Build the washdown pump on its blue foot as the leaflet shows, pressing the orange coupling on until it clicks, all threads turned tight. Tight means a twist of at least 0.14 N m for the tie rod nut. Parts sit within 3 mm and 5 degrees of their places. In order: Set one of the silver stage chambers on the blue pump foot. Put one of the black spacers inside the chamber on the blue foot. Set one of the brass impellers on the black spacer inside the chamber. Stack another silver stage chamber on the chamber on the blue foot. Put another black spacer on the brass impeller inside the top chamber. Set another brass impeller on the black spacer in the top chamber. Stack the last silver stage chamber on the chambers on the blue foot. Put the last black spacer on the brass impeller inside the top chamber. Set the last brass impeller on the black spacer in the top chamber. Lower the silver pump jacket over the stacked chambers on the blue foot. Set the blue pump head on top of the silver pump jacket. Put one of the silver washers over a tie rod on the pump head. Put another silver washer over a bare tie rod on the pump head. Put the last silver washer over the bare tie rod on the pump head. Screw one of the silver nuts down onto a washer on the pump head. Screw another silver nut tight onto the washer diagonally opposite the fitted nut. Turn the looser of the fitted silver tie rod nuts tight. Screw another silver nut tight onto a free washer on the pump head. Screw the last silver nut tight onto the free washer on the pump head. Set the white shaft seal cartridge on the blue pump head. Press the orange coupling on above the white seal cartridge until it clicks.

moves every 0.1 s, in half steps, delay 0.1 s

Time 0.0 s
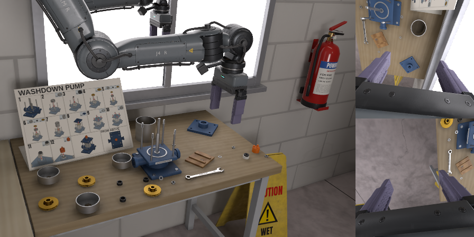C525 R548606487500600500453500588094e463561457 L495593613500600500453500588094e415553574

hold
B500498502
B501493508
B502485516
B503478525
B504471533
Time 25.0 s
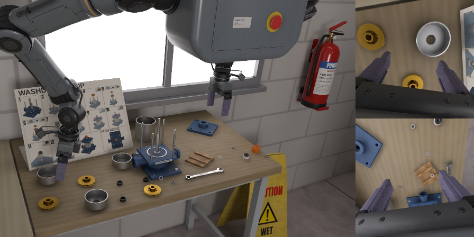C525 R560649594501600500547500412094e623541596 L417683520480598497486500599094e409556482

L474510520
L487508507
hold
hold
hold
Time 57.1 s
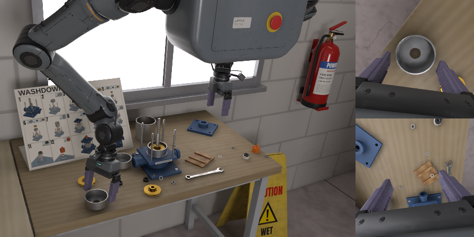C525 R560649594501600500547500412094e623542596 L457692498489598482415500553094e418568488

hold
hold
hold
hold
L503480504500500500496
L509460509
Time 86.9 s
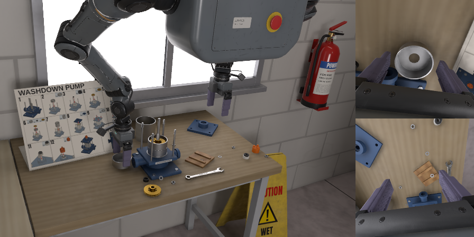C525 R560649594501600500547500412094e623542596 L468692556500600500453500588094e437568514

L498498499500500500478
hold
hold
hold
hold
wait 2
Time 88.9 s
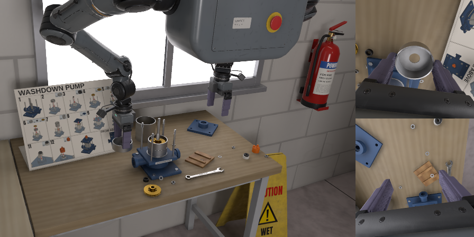C525 R560649594501600500547500412094e623542596 L468670556500600501453499588075e427558513

L519404503
L531408505e492454516
L543414505e506456528
L558422506
L570432510e530464546
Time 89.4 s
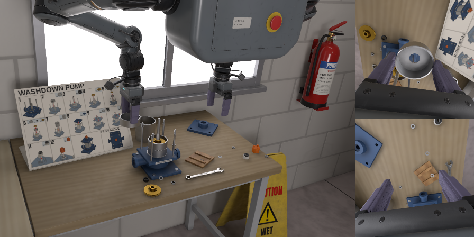C525 R560649594501600500547500412094e623542596 L478643557500600501453499588075e424544518

L581444509e546456559
L585454511e556452561
L579480508e562474554
L571504506e558502540
L546522504e539518521
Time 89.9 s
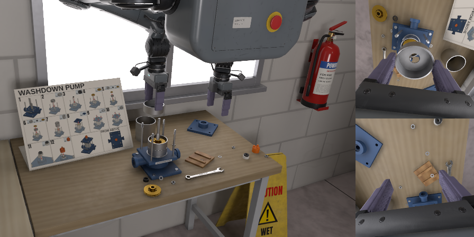C525 R560649594501600500547500412094e623542596 L499635560500600500453500588075e438536532

L517528502e517518507
L500518500
hold
hold
hold
L500510500
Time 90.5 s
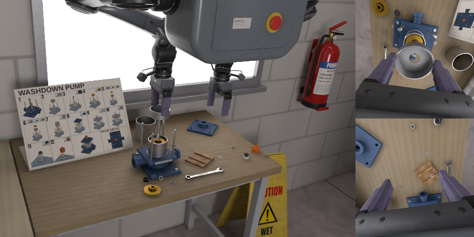C525 R560649594501600500547500412094e623542596 L501638560500600500453500588075e441538533

L500524500
L501536498
L500544500
L500550500
L500550500
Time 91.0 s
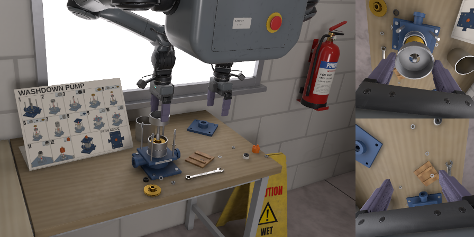C525 R560649594501600500547500412094e623542596 L501647560500600500453500588075e443545532

L498550499
L499548502
L500540500
L501528498e511510501
L500514500
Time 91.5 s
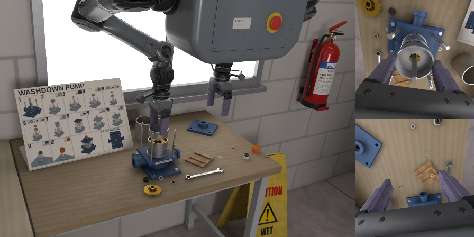C525 R560649594501600500547500412094e623542596 L501660560500600500453500588075e446551531

L499504502
hold
hold
L500504500
L500508500
L500510500
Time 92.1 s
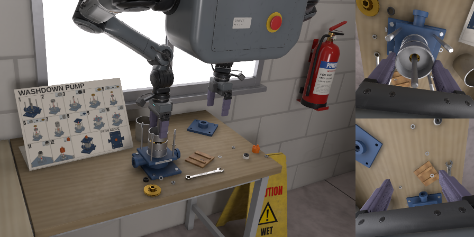C525 R560649594501600500547500412094e623542596 L501662560500600500453500588075e446552531

L500508500
L502504501
hold
L501500503
L498500504
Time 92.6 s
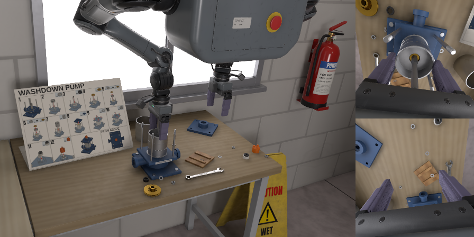C525 R560649594501600500547500412094e623542596 L501663560500600500453500588075e447553531

L495500502
L495500497
L497500496
L500500496
L504500497
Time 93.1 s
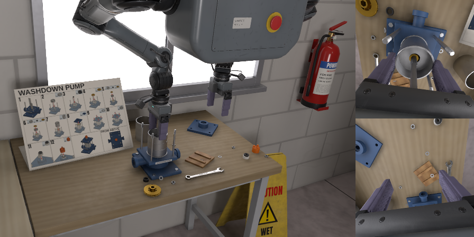C525 R560649594501600500547500412094e623542596 L501663560500600500453500588075e446553531

L505500498
L505500503
hold
L499500502
L497500501
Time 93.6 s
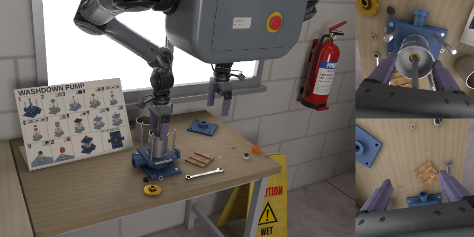C525 R560649594501600500547500412094e623542596 L501663560500600500453500588075e447553531

L496500500
hold
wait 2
L500502500500500500510
L500502500500500500508
hold
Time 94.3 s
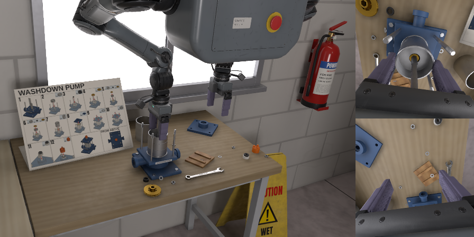C525 R560649594501600500547500412094e623542596 L501663560500600500453500588075e446553531

hold
hold
hold
hold
hold
L500482500
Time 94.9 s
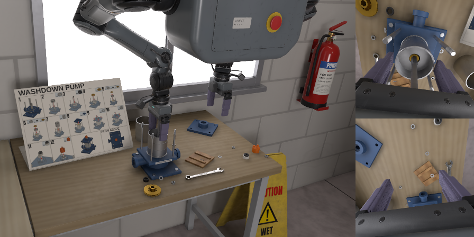C525 R560649594501600500547500412094e623542596 L501664560500600500453500588083e446553531

L500462500
L499440502
L499424497500500500460
L497416485500500500460e474452502
L490424468497500501460e468452496
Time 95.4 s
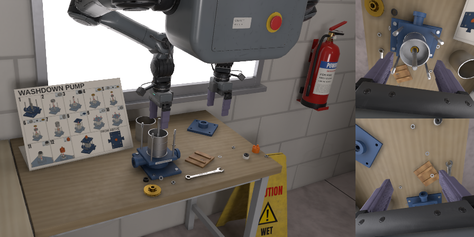C525 R560649594501600500547500412094e623542596 L501649559500600501453499588083e442546531

L482456440497500501463e461472484
L478492418
L477514408
L476528413
L480552431
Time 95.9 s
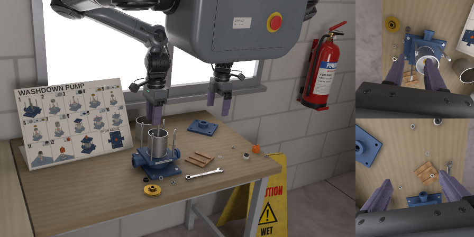C525 R560649594501600500547500412094e623542596 L495644538500600500453500588040e430543524

L487574452
L494588477e506552480
L499594493e516550488
L500596500e522552489
L500596500e524550490
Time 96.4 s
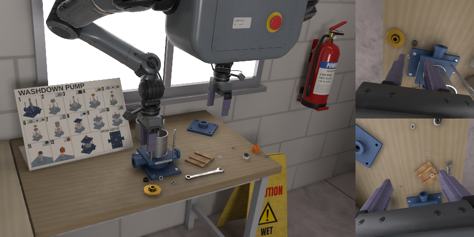C525 R560649594501600500547500412094e623542596 L493668531500600499453500588040e432557519

L500590500e525546491
L502580501
L500560500e515540481
L500538500e504534475
L498518499
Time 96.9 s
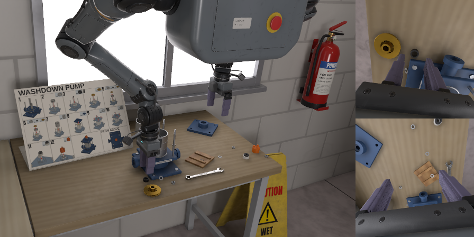C525 R560649594501600500547500412094e623542596 L493686531500600499453501588040e437567516

hold
hold
hold
L500480500500500500540
L500458500500500500540
L499436502500500500540
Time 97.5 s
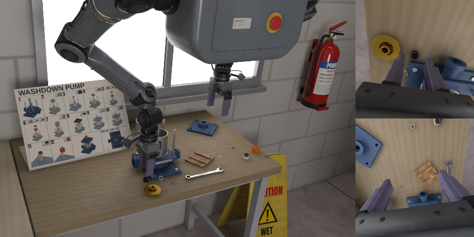C525 R560649594501600500547500412094e623542596 L493684531500600500453500588040e436567514

L499426502500500500540
L499436502500500500540e480466508
L500456500500500500532e489474508
L501478498
hold
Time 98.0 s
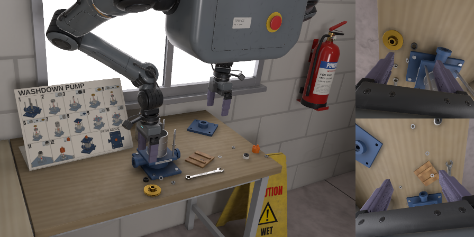C525 R560649594501600500547500412094e623542596 L493669531500600500453500588093e431560515

hold
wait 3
L500500500500500500460
L500504500500500500460
L500532500500500500460
L499560497
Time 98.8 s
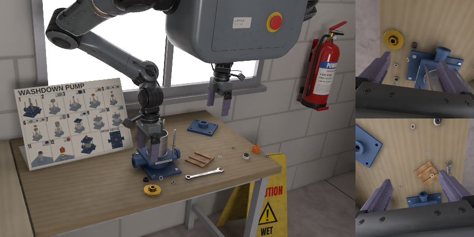C525 R560649594501600500547500412094e623542596 L493670531500600500453500588094e432562515

L501570498
L500566500500500500460
L500550500500498500472e519522499
L500532500
L499516502
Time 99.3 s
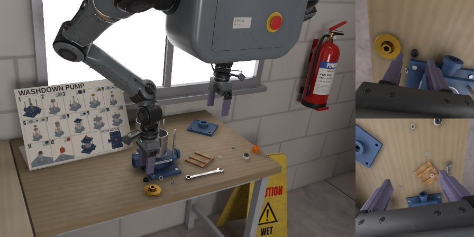C525 R560649594501600500547500412094e623542596 L493686531500600499453501588040e437569514

hold
hold
hold
L500512500
L500524500
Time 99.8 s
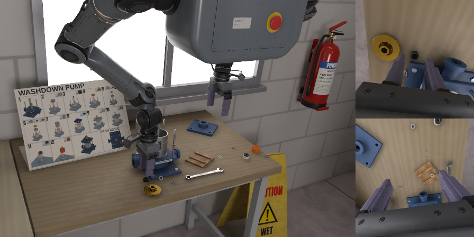C525 R560649594501600500547500412094e623542596 L493689531500600500452500588040e438570513

L501530498501502498500
L501528498
L500524500
L502520501
hold
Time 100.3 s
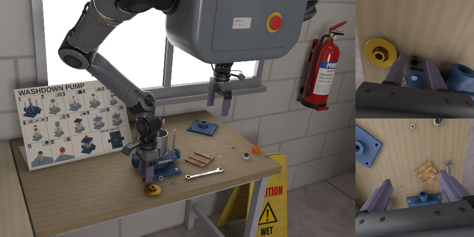C525 R560649594501600500547500412094e623542596 L493696531501600500453500588040e441574512

L497502501
hold
L500500500500500500475
hold
hold
hold
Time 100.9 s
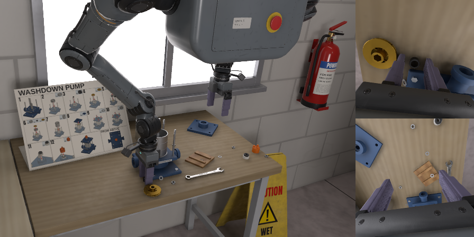C525 R560649594501600500547500412094e623542596 L493696531501600500453500588039e441574512

hold
hold
hold
hold
L500500500500500500494
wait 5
L500484500
L500464500
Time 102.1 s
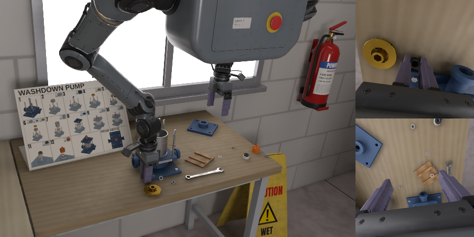C525 R560649594501600500547500412094e623542596 L493695531501600500453500588019e440574512

L497440501e475468509
L500422500e470458514
L499412502e469456511
L500408500e470456509
L498404499e474454511
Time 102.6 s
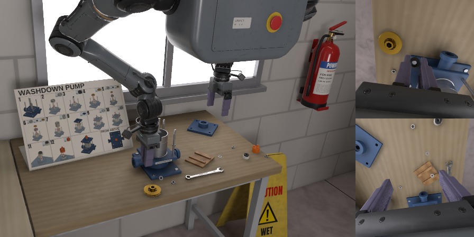C525 R560649594501600500547500412094e623542596 L493673531501600500453500588019e432563514

L499404502e478454511
L501404507e484450517
L506408514
L510416532
L517426550
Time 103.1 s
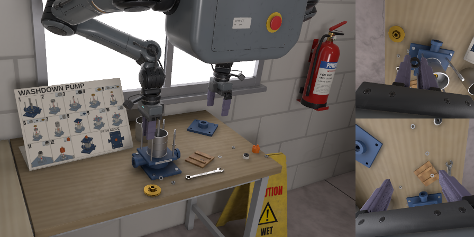C525 R560649594501600500547500412094e623542596 L494648535501600500453500588019e428549519

L521450570e531462544
L524474583e544454553
L525492584e549466549
L522502578
L516512554
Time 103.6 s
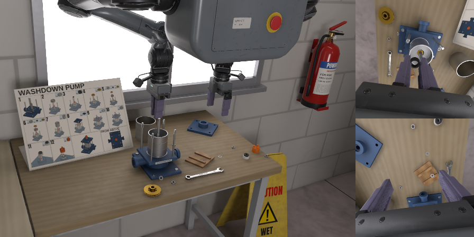C525 R560649594501600500547500412094e623542596 L499641554500600500453501588019e436541529

L508514532
L504510514
L501504503
hold
hold
L500510500
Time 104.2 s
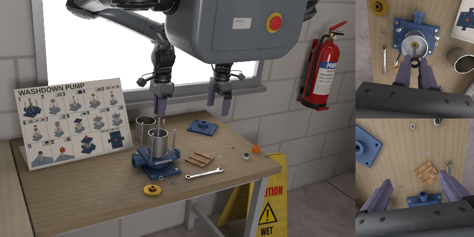C525 R560649594501600500547500412094e623542596 L501643560501600500453500588019e441542532

L499524497
L499538497
L500546500
L502550501
L500550500
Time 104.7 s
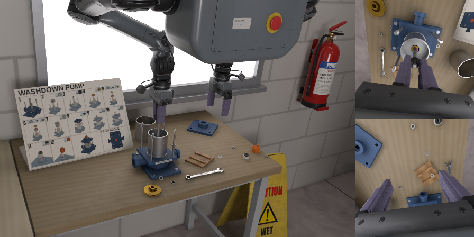C525 R560649594501600500547500412094e623542596 L501652560501600500453501588019e443548531

L500542500
L500532500
L500530500e511510501
L500530500
L500528500
